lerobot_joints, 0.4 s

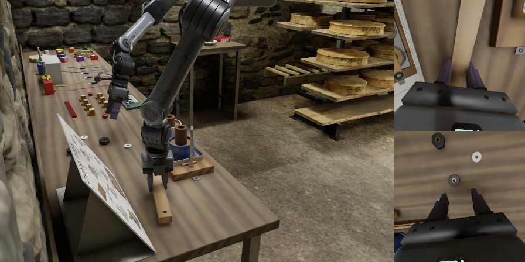R joints 48 23 -85 74 -43 -39 -76, 506 -79 123, 31 9 -95, 27 -96 0, 55. L joints 59 46 -126 73 -24 1 -148, 367 358 33, 1 -15 -99, -100 -2 0, 35. Torso joints 732. Base. Camera 457 1302 653, -20 -89 -41, -98 22 1
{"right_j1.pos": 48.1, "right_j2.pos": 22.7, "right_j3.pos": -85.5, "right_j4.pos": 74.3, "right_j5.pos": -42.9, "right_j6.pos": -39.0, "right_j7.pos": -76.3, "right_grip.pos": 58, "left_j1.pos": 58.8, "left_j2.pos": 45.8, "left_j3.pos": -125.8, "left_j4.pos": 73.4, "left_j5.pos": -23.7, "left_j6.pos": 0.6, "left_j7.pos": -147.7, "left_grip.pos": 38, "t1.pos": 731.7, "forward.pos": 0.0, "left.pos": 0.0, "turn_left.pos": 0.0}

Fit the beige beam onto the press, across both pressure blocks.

{"right_j1.pos": 48.1, "right_j2.pos": 22.8, "right_j3.pos": -85.5, "right_j4.pos": 74.5, "right_j5.pos": -43.0, "right_j6.pos": -39.1, "right_j7.pos": -76.3, "right_grip.pos": 58, "left_j1.pos": 69.1, "left_j2.pos": 55.1, "left_j3.pos": -125.4, "left_j4.pos": 93.2, "left_j5.pos": -31.8, "left_j6.pos": -7.0, "left_j7.pos": -143.7, "left_grip.pos": 0, "t1.pos": 731.2, "forward.pos": 0.0, "left.pos": 0.0, "turn_left.pos": 0.0}
